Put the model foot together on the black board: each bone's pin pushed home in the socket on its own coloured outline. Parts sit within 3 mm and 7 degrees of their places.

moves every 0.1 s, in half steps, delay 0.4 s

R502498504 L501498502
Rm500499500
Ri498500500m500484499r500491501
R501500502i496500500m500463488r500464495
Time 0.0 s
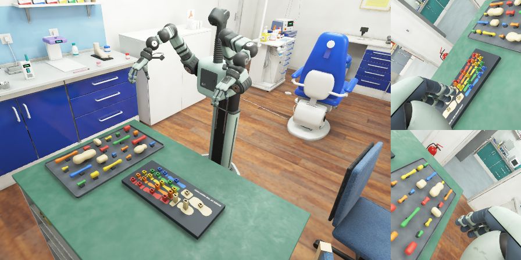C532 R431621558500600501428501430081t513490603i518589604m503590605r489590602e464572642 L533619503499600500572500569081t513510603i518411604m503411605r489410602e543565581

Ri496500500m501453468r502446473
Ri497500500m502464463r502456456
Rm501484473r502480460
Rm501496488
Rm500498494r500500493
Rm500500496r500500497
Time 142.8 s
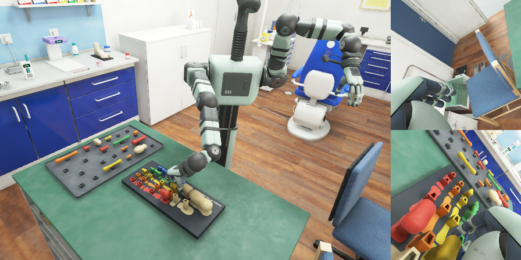C532 R485680428499600500424499565028t512512605i512567605m506537562r492534555e516605475 L647591463499600500496500600081t513510603i518411604m503411605r489410602e596537522

R446496595500538500500r500500501e406426514
R447498597500538500500m500500501e402444520
R449500597500536500500e401458527
R449500597500536500500e401472532
R448498595500538500500
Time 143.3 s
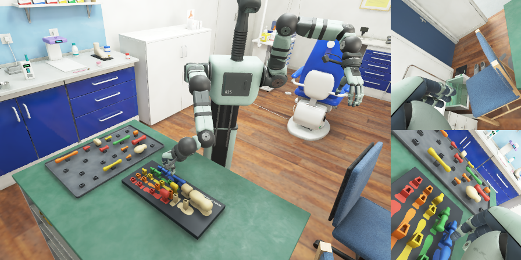C532 R475672444499600500441500581023t513515605i513564605m505536562r492534556e498584477 L647591463499600500496500600081t513510603i518411604m503411605r489410602e596537522

R448498595502538499500
R449498592502536499500e415486552
R448498595500538500500e424484557
R450498594500538500500
R450498594500538500500
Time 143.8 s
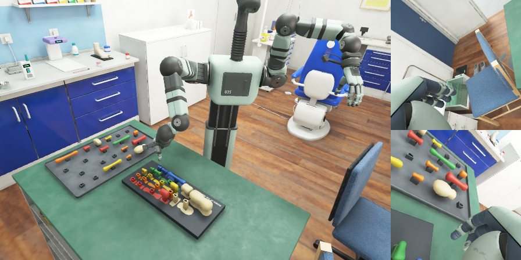C532 R462672469499600500472500596024t513514605i513565605m505536562r492534556e470575487 L647591463499600500496500600081t513510603i518411604m503411605r489410602e596537522

R450498594500536500500
R448498595500536500500e441498578
R448498595500536500500e454494577
R450498594500538500500e461494579
R452498593500536500500e476488568
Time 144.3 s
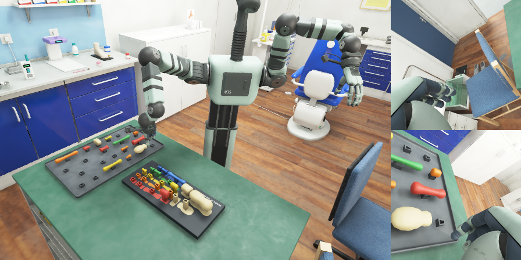C532 R446672496500600500510500600024t513514605i513565605m505536562r492534556e449573507 L646591463499600500496500600081t513510603i518411604m503411605r489410602e596537522

R453500592501536502500e494476548
R453502592501536502500e502474532
R455506590501536502500e503482518
R461520574500530500500e499500507
R471532555500524500500e491518499
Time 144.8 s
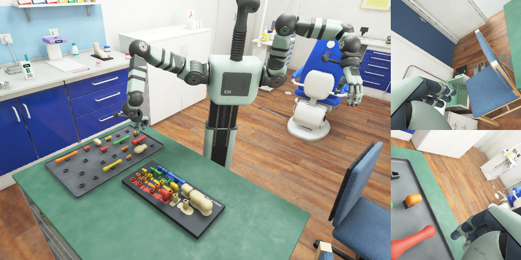C532 R433672520500600500542500591024t513514605i513565605m505536562r492534556e440569526 L646591463499600500496500600081t513510603i518411604m503411605r489410602e596537522

R485538532500516500500e488528492
R495536513501508502500e490526487
R502522504501504502500e495516489
hold
hold
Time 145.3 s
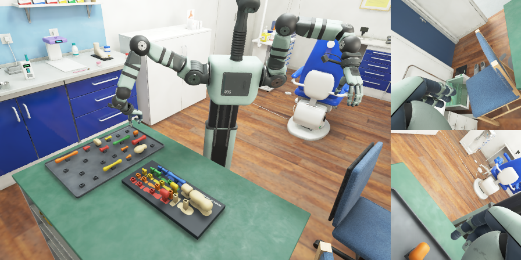C532 R424678537500600500563500578024t513514605i513565605m505536562r492534556e439570528 L646591463499600500496500600081t513510603i518411604m503411605r489410602e596537522

hold
hold
R501500502
R503506501499500498500
R504516498
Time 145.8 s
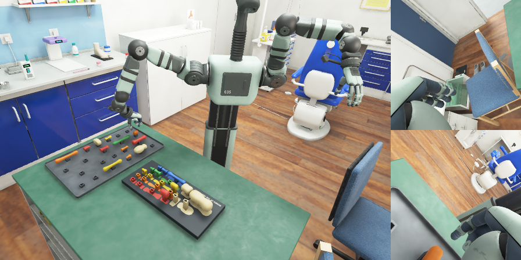C532 R424682537500600500565500576024t513514605i513565605m505536562r492534556e438572527 L647591463499600500496500600081t513510603i518411604m503411605r489410602e596537522

R504526498499500498500
R502530499
R503528501
R503522501
R503514501
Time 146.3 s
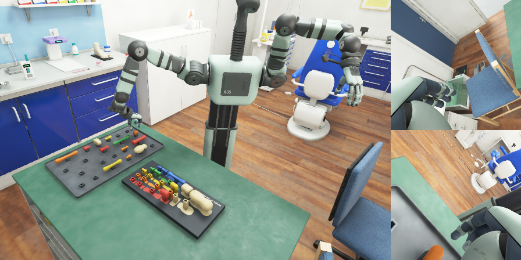C532 R424685537501600500565499576024t513514605i513565605m505536562r492534556e437575526 L646591463499600500496500600081t513510603i518411604m503411605r489410602e596537522

R501506502
hold
hold
Rt500503500i500498500
Rt500506500i500495500
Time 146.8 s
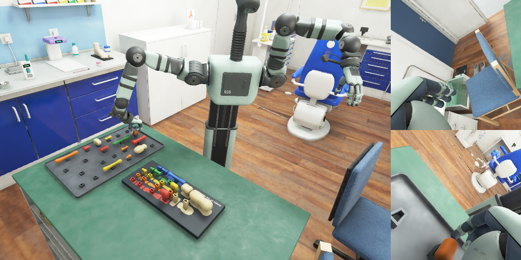C532 R424691536501600500565499576024t513514605i513565605m505536562r492534556e435580526 L646591463499600500496500600081t513510603i518411604m503411605r489410602e596537522

Rt500506500
Rt500506500i500495500
Rt500505500i500495500
Rt500505500i500495500
Rt500502499i500498500
Rt501506498i501494499m500500499r500500499
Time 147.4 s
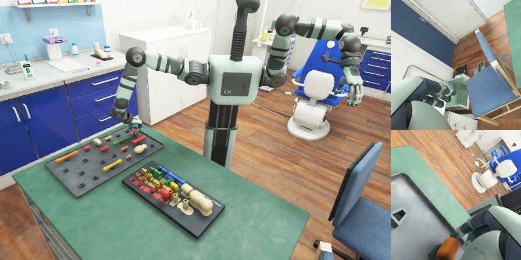C532 R424691536501600500565499576015t513520605i513560605m505536562r492534556e435580526 L646591463499600500496500600081t513510603i518411604m503411605r489410602e596537522

R503500503t501511497i502490497m500500497r500500497
Ri501490497
Ri501490497m500500497
Rt501511497m500500497r500500498
Rr500500498
Rm500500497r500500498
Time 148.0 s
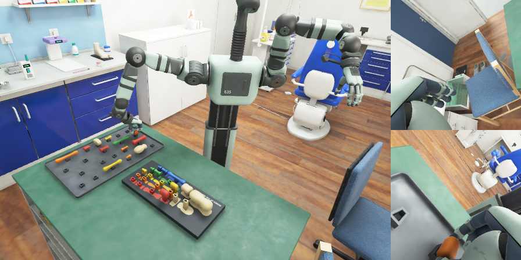C532 R424691536501600500565499576013t513522604i513558605m505536561r492534554e435580526 L646591463499600500496500600081t513510603i518411604m503411605r489410602e596537522

hold
Rm500500497r500500498
hold
R503498503
R505498502m500501499r500501498
hold
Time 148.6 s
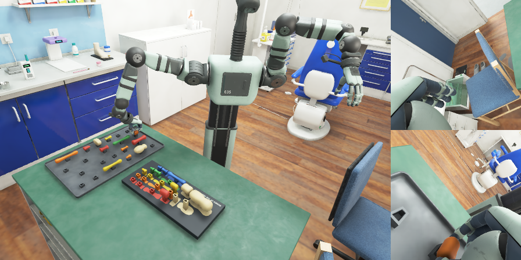C532 R424691536501600500565499576013t513522604i513558605m505537555r492534550e435580526 L646591463499600500496500600081t513510603i518411604m503411605r489410602e596537522

hold
hold
R505492502i501491498m500500499r499501499
R503488503
R503482503
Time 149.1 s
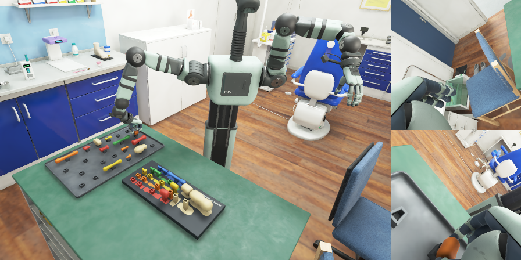C532 R424691536501600500565500576014t513522604i513557605m505537553r492535548e435580526 L646591463499600500496500600081t513510603i518411604m503411605r489410602e596537522

R503476501
R506456498500494500500
R509440490500488500500
R519430468500478500500
R530430447500470500500
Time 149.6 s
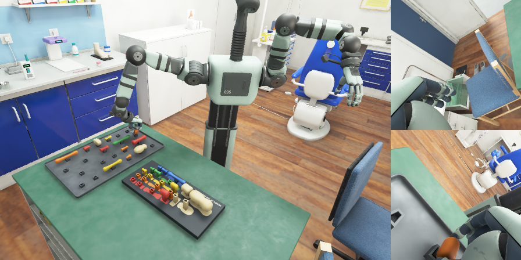C532 R424688536501600500565499576013t513522604i513558605m505537552r491536547e436577526 L646591463499600500496500600081t513510603i518411604m503411605r489410602e596537522

R540444428500464500500
R544462417500462500500
R547478409500462500500
R548488407500464500500
R548494407500464500500
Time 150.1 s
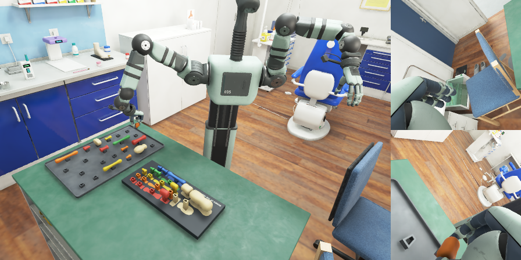C532 R430671526501600500547500588013t513522604i513558605m505537552r491536547e447563520 L646591463499600500496500600081t513510603i518411604m503411605r489410602e596537522

R548496407500464500500
R551498408499464498500
R551498408499464498500
R551498408498464501500
R551500408498464501500
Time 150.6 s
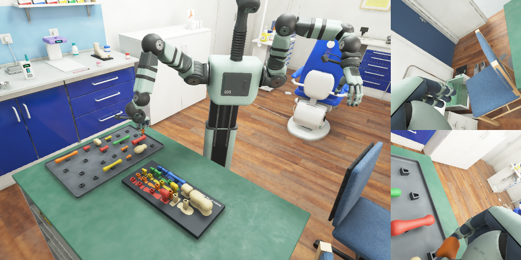C532 R442668501501600501514499599013t513522604i513558605m505537552r491536547e461562503 L646591463499600500496500600081t513510603i518411604m503411605r489410602e596537522

R551500408500462500500
R549498409500462500500
R549498409497464499500
R549500409497464499500
R547498409500464500500
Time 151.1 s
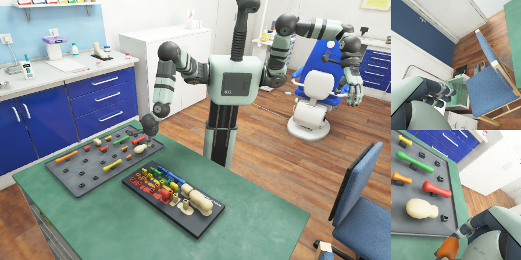C532 R455668475500600501480499598013t513522604i513558605m505537552r491536547e480566488 L647591463499600500496500600081t513510603i518411604m503411605r489410602e596537522

R547498409500464500500
R547498409498464501500
R547500409498462501500
R545500410498464501500
R543504415499466498500
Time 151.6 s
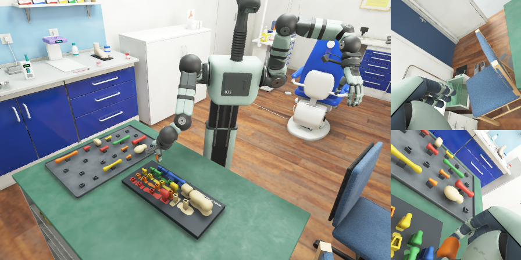C532 R469668447501600501446500584013t513522604i513558605m505537552r491536547e501575479 L647591463499600500496500600081t513510603i518411604m503411605r489410602e596537522

R537514431499470498500
R526526448498474501500
R513534473498484501500
R503534492
R498522501
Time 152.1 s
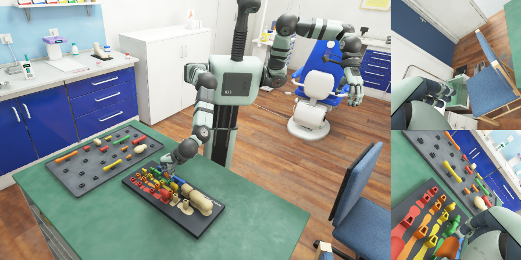C532 R480670427501600501424500565013t513522604i513558605m505537552r491536547e514592476 L647591463499600500496500600081t513510603i518411604m503411605r489410602e596537522

hold
hold
R500498504
hold
hold
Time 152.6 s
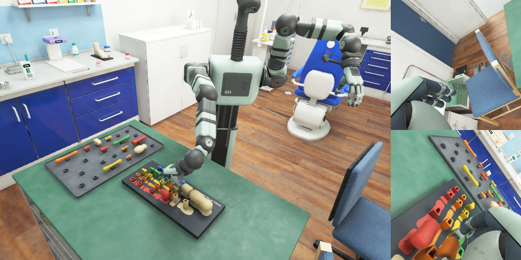C532 R482676422500600501420500560013t513522604i513558605m505537552r491536547e515601475 L647591463499600500496500600081t513510603i518411604m503411605r489410602e596537522

R498498505
hold
R497498503
Rt499511498i501490498
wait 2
R500502504500498500500
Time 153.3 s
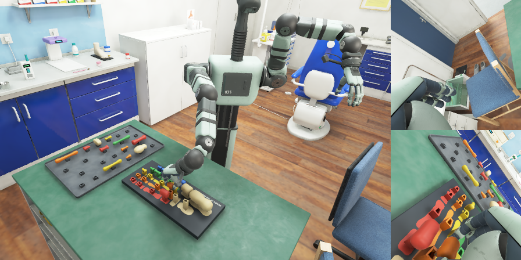C532 R482676423500600501420500560013t513522604i513558605m505537552r491536547e515600475 L647591463499600500496500600081t513510603i518411604m503411605r489410602e596537522

R500504504t502510497
R500506504
R500506504
R500506504
R500504504498500501500
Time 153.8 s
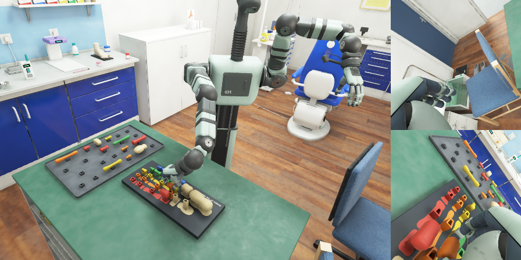C532 R482677423500600501419500559013t512522605i513558605m505537552r491536547e515601475 L647591463499600500496500600081t513510603i518411604m503411605r489410602e596537522

R499504503
R499504503
R500504504
R500504504
hold
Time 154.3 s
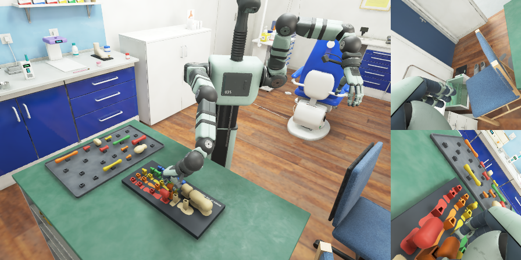C532 R482679423500600500419500559013t513522604i513558605m505537552r491536547e515602475 L647591463499600500496500600081t513510603i518411604m503411605r489410602e596537522

hold
hold
R499502503
R499506503
R499508503
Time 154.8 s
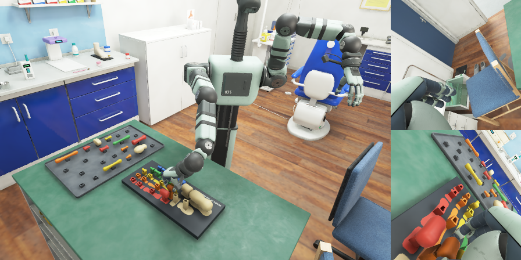C532 R482680423500600500419500559013t513522604i513558605m505537552r491536547e515603475 L647591463499600500496500600081t513510603i518411604m503411605r489410602e596537522

R500506504t500508498i501492498
R500504504t500503500i500497500
Rt500499500i500501500
hold
Rt500498500i500501500
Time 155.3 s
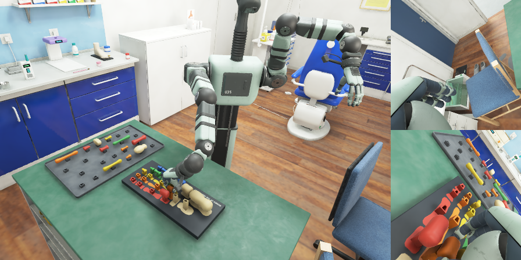C532 R482681422500600500419500559013t513522604i513558605m505537552r491536547e514604475 L647591463499600500496500600081t513510603i518411604m503411605r489410602e596537522

Ri500501500
Rt500495500i500503500
Rt500493501i500504500
Rt500492501i500503500
Rt500492501i500501500
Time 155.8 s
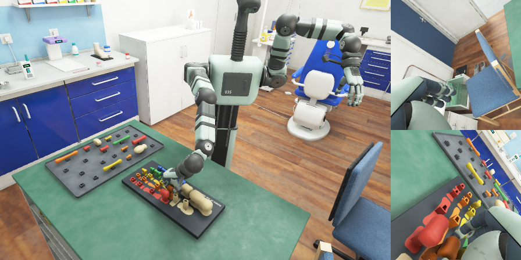C532 R482681422500600500419500559015t513522604i512560605m505537552r491536547e514605475 L647591463499600500496500600081t513510603i518411604m503411605r489410602e596537522

Rt500491501
Rt500491501
Rt500490501
Rt500490501
Rt500489501
R503498501t500487501m500500501r500500501
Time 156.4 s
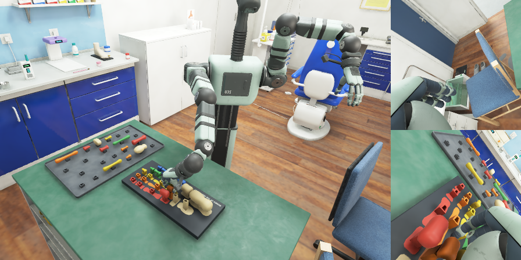C532 R481681423500600500420500559019t513520604i512563605m505537552r491536547e514605475 L647591463499600500496500600081t513510603i518411604m503411605r489410602e596537522

R503480503t500482500i500504500m500499505r500499504
R500460506t500477500i500507500m500499507
R484452530t500486499i500508500m500499507r500499505
R464456560t499500500m500500505r501499504
R450472585500502500500t500506500r501499504
R442488597t500506501e474418517
R441498600501504502500t500504500m500500501
R440500598
